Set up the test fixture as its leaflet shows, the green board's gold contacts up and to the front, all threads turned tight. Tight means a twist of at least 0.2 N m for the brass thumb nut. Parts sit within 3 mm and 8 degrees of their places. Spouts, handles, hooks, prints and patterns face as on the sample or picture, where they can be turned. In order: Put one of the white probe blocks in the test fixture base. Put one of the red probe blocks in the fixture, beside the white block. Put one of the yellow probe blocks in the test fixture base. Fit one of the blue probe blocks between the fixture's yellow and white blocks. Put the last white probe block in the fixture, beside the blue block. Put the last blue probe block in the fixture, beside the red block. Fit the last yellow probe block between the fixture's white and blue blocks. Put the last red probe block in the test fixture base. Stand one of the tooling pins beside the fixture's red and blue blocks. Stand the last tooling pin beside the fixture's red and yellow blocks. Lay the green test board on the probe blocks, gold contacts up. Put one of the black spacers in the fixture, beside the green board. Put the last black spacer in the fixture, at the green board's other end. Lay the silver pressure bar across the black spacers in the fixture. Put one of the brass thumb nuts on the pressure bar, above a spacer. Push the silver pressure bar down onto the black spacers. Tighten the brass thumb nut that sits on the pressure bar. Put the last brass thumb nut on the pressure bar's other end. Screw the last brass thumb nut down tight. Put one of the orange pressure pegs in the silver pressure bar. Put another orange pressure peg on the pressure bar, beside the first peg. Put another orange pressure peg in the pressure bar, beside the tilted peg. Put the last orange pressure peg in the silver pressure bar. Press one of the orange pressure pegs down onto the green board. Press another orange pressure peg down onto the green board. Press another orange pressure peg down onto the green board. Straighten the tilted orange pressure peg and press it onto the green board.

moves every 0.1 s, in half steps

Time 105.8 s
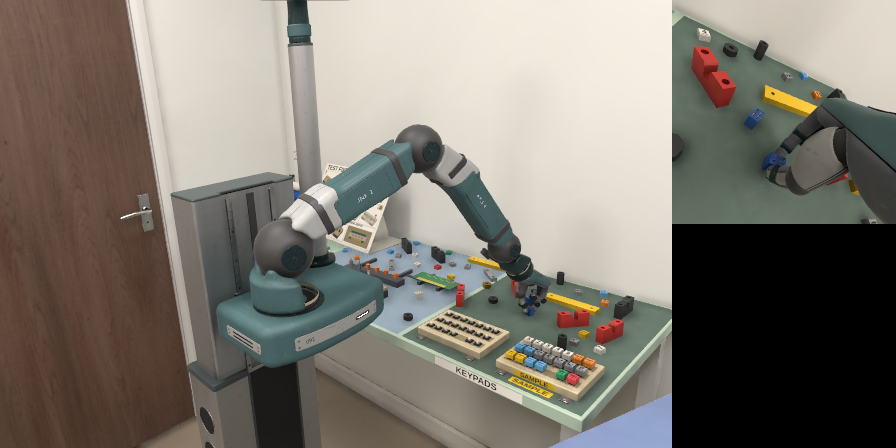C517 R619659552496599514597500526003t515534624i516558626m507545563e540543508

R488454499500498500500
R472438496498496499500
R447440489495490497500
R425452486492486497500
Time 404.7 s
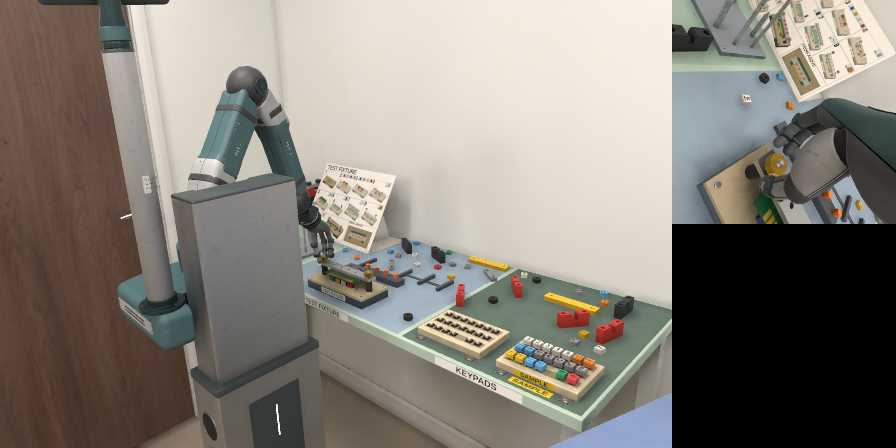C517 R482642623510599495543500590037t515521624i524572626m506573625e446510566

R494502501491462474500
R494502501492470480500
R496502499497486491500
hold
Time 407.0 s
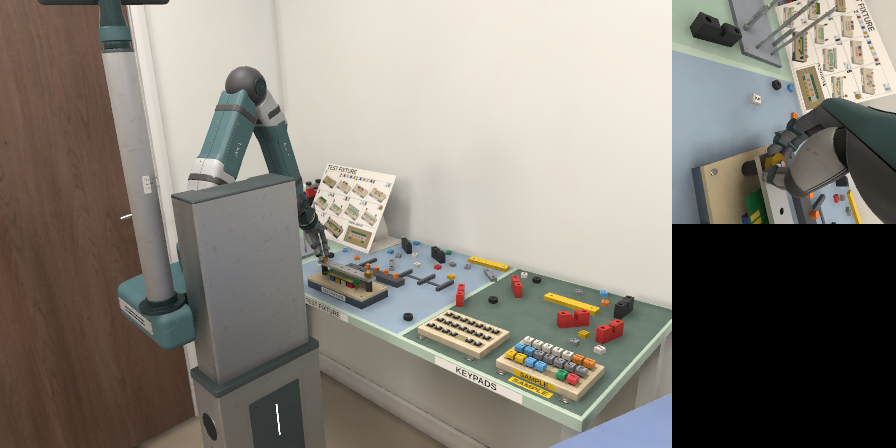C517 R482642623525597494524500597014t517530624i526557625m510561625e446510567

hold
R500500500501506506500
R502500501504518515500
R504500501506528521500
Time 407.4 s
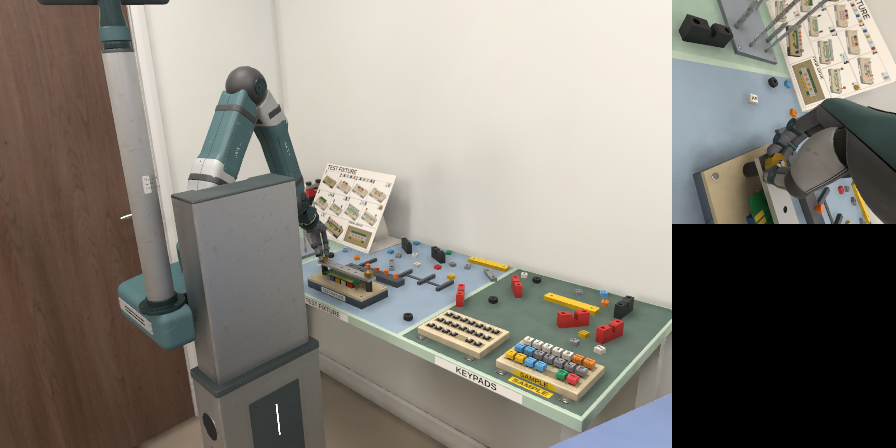C517 R482642623518598494533500594014t515530624i526556625m510562625e446510567

R504498501509532523500
R504498501510532521500
R506498499511532519500t508540480i494482492m495480490
R506498499512534518500
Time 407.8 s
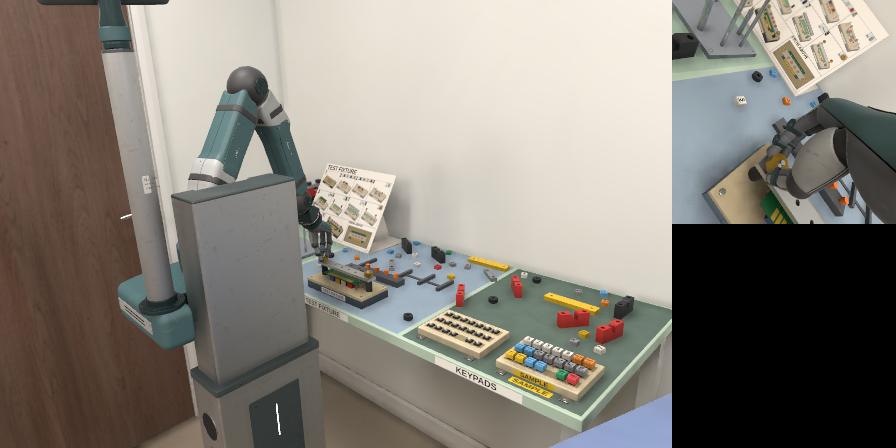C517 R482642623503600498552500585013t512530624i526555625m511562625e447510566

R504498498514534519500
R504498498515534517500t512540480i494485493m493479489
R504498498515532517500t514540480m493478489
R505498496516532516500
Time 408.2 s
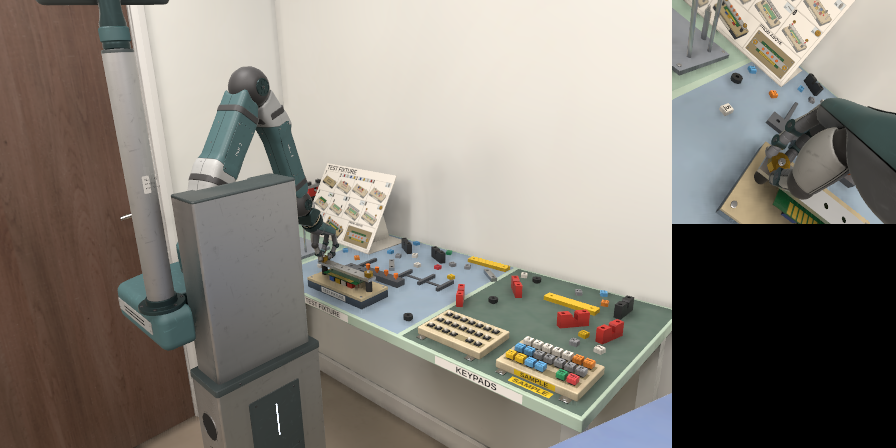C517 R482642623490599511573500568011t509532623i527553625m507563625e448510566

R506498499519532515500t516539480i493485492m502480490
R503498499521532516500t516539480m496478488
R503498499522532514500
R504498498519526511500t520538481i494482491m496476488
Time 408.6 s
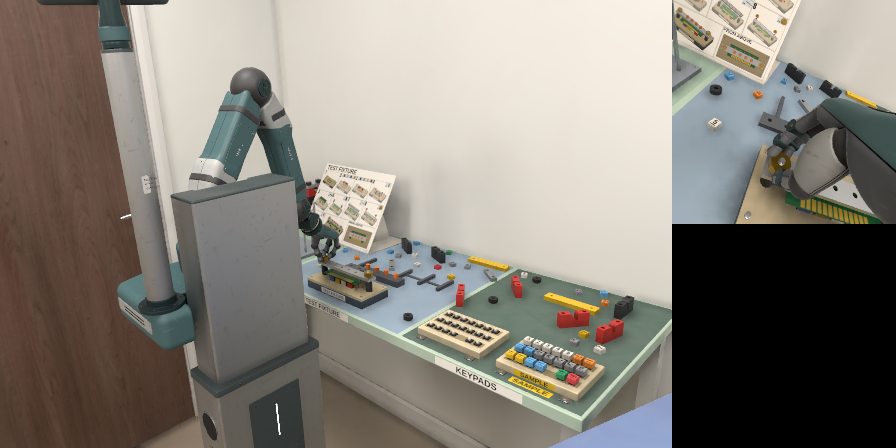C517 R482642623484595528587500550011t505533622i525554625m507564625e449510566

hold
Rt523538480m499477488
Rt525539480m502478490
hold
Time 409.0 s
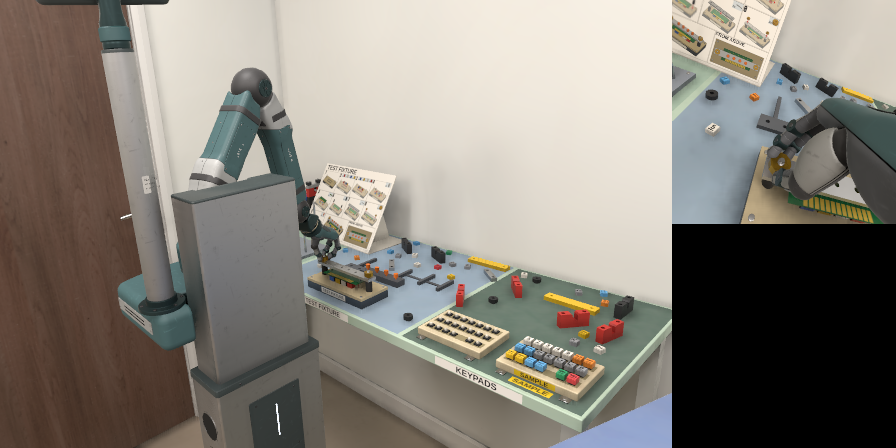C517 R482642623484594531588500548011t506532622i525554625m502563625e449511566

Rt514521493i497491496m500488495
Rt499500500i500499500m504499500
Rt499498500i500502500m503503501
Rt500497499i500504499m501505500
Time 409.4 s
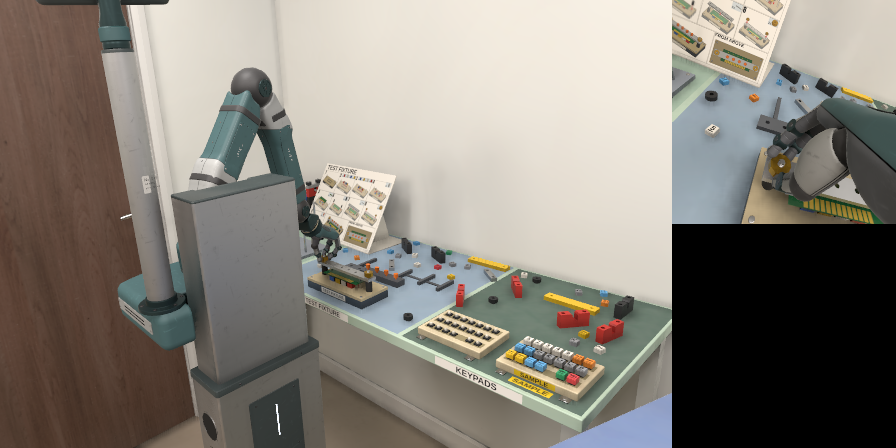C517 R482641623484594531588500547016t503529623i525556625m504565625e449511566

Rt504492500i501515500m501511500
Rt509490501i499518500m502514500
Rt510492502i498515500m502507500
Rt506497501i498505500m501498500
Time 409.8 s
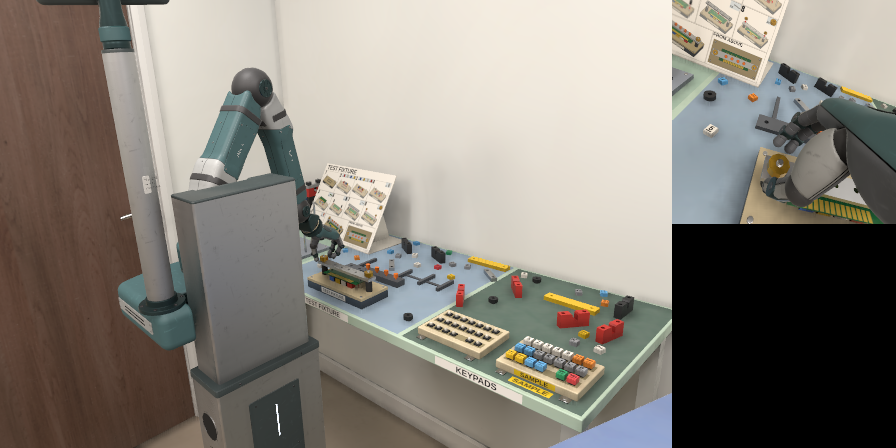C517 R483642623484594531588500547040t513520624i524574625m506577625e450511566

Rt503500501
Ri500498500
Rt501501500
Rt501501500
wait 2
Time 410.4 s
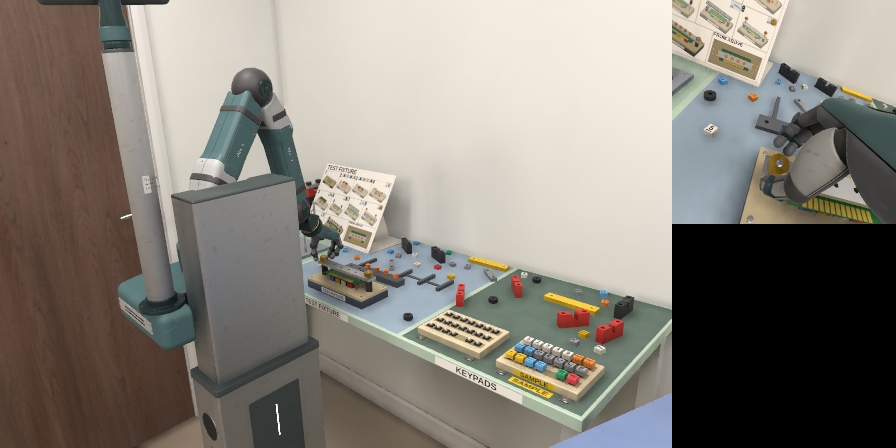C517 R483642623484594531588500547036t515521624i524572625m506572625e449511566

R500482500t500498500i500502500m501502500
R500466500
R498458499m500502500
R500462500
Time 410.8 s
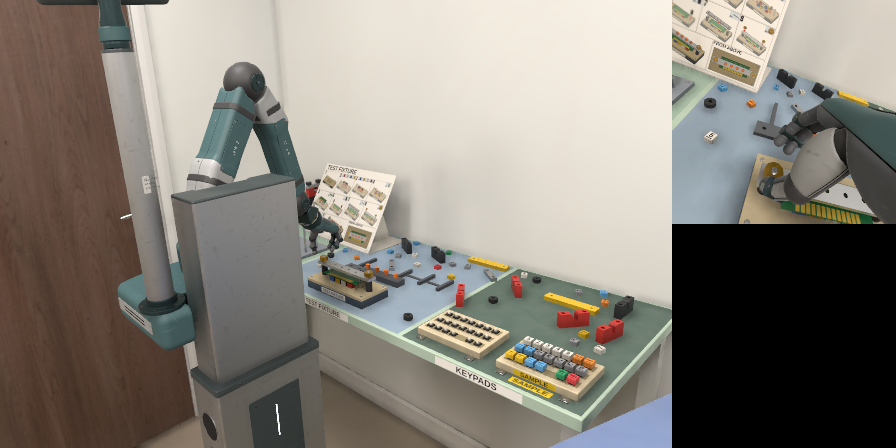C517 R483635623484594531588500547040t515519624i524574625m506574625e446507562

R499476502
hold
R500498500
hold
hold
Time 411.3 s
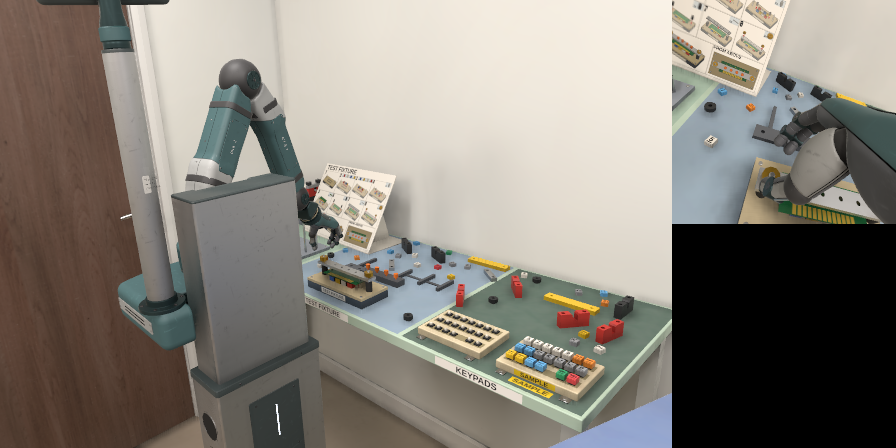C517 R483633623484594531588500547040t515519624i524574625m506575625e444505559

Rt500497501i499505502m500496498
Rt500487502i497515502m499481487
Rt500477501i495522501m499473471
Rt501474498i495524497m500476457
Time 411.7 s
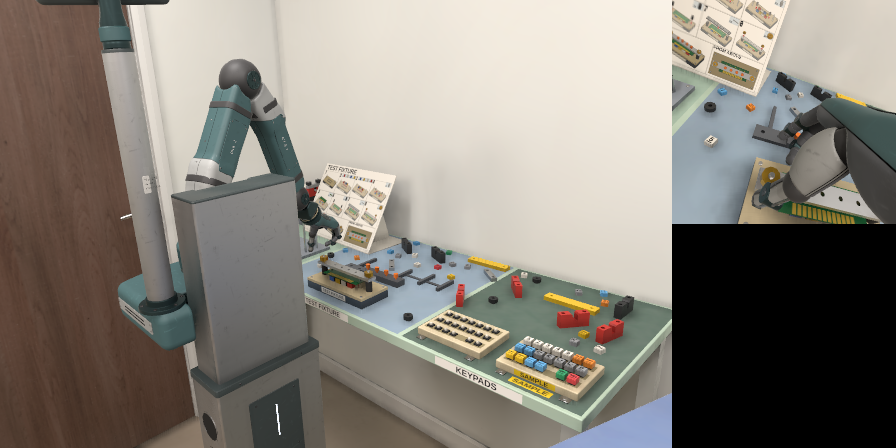C517 R483633623484594531588500547051t514506626i521590627m505555610e444505559

Rt501481497i494516496m501488468
Rm501499483
Rm501500492
hold
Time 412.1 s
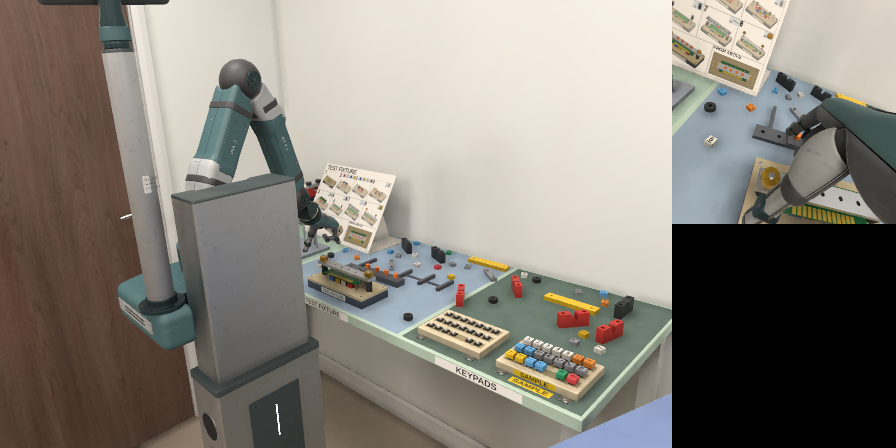C517 R483633623484594531588500547070t516488623i515603625m506544576e444505559

hold
hold
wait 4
R514504507497498498500t500514502i500490501
R533510512492494494500t500517502i500488501
